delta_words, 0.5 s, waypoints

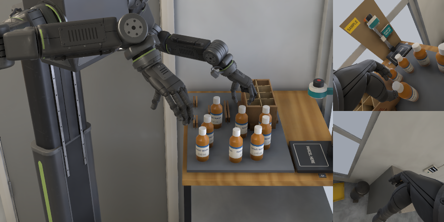R -6 575 1012, 0 100 0, 82 0 -57, 81, tips 13 -10 103, 18 89 104, 3 90 105, -11 90 102, -24 88 86. L 244 883 1618, 2 100 -1, -97 2 22, 33, tips 13 -16 105, 20 -62 106, 5 -62 105, -8 -34 55, -18 -33 50. Base. Camera 1044, -2 49 87, 100 3 0

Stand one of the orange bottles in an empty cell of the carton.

R right 0 tipaway 0 L down 26 away 1 close 4t500497500i500504500m500503500r500500499l500500500
